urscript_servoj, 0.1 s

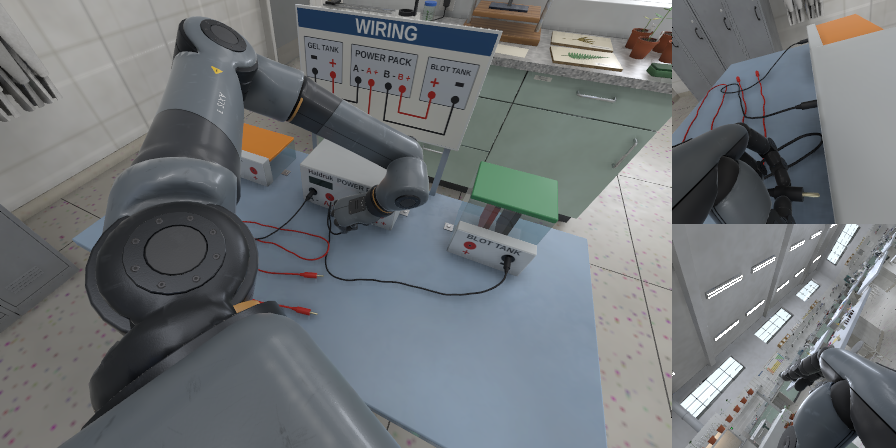R joints 108 82 -61 135 -145 74 -6, 510 -44 569, 71 69 12, 68 -72 12, 96, tips 17 -13 122, 29 106 123, 6 107 125, -18 107 121. L joints 82 80 -105 104 -102 91 4, 439 387 41, 26 17 -95, 72 -69 7, 1, tips 16 -33 107, 25 -56 109, 6 -45 63, -14 -43 56. Torso joints 616. Base. Head 49 49. Camera 102 59 568, 43 50 -75, 75 -66 0
servoj([1.8831, 1.4319, -1.0631, 2.3543, -2.5385, 1.2941, -0.1055]) # right
rq_move(0) # right
set_thumb([0.017, -0.013, 0.122]) # right
set_index([0.029, 0.106, 0.123]) # right
set_middle([0.006, 0.107, 0.125]) # right
set_ring([-0.018, 0.107, 0.121]) # right
servoj([1.4368, 1.4011, -1.8400, 1.8120, -1.7874, 1.5835, 0.0722]) # left
rq_move(252) # left
set_thumb([0.016, -0.033, 0.107]) # left
set_index([0.025, -0.056, 0.109]) # left
set_middle([0.006, -0.045, 0.063]) # left
set_ring([-0.014, -0.043, 0.056]) # left
set_torso([0.616])
set_base([0.000, 0.000, 0.0000])
set_head([0.8525, 0.8493])

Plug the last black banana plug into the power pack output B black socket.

servoj([1.8836, 1.4316, -1.0629, 2.3546, -2.5382, 1.2950, -0.1055]) # right
servoj([1.4360, 1.3849, -1.8383, 1.7854, -1.7900, 1.5883, 0.0629]) # left
rq_move(254) # left
set_thumb([0.018, -0.039, 0.105]) # left
set_index([0.025, -0.051, 0.106]) # left
set_ring([-0.013, -0.043, 0.056]) # left
set_base([0.000, 0.000, -0.0004])
set_head([0.8496, 0.8486])
